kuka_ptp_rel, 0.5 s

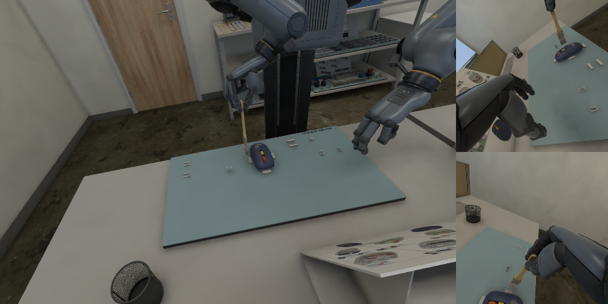R joints 117 53 -116 131 -93 96 4, 366 -184 965, 25 -11 -96, 5 -99 12, 0, tips 17 37 123, 24 52 125, 6 54 124, -14 43 56. L joints 87 86 -114 136 64 -20 17, 450 140 885, 0 0 -100, -49 87 0, 70, tips 17 -4 124, 28 -90 125, 6 -90 124, -13 -40 67. Torso joints 639. Base. Camera 914 -142 1259, -76 -14 -63, -7 99 -14

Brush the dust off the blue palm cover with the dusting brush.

R: PTP_REL {A1 0.08, A2 0.90, A3 -0.47, A4 0.33, A5 -0.59, A6 -0.14, A7 -0.49}
L: PTP_REL {A1 -0.04, A2 0.00, A3 0.05, A4 0.07, A5 -0.19, A6 -0.07, A7 0.18}
